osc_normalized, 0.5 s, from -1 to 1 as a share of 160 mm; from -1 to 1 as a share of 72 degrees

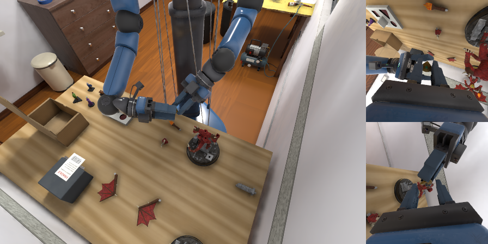R 409 -74 173, 8 98 -18, 18 16 97, 45. L 391 -53 176, 36 -70 -62, 75 61 -25, 24. Base. Camera 801 -22 687, -56 -2 -83, 2 100 -4

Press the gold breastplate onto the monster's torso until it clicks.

[-0.004, -0.219, 0.112, -0.040, 0.007, -0.002, -0.16, 0.050, 0.174, -0.058, 0.039, -0.025, 0.072, 1.00, 0.000, 0.000, 0.000]
